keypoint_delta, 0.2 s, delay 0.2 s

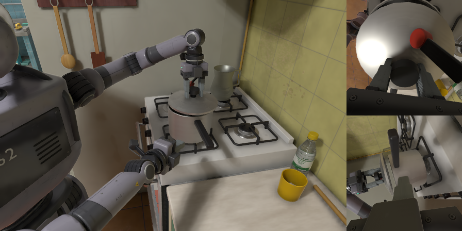R 23 480 592, 50 24 83, -13 97 -21, 0. L 83 408 816, 2 99 -12, 97 1 24, 47. Camera 708, 0 53 85, 100 -1 0

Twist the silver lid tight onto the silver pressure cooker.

R503507506501491499502491501 L493502516490500498510500502
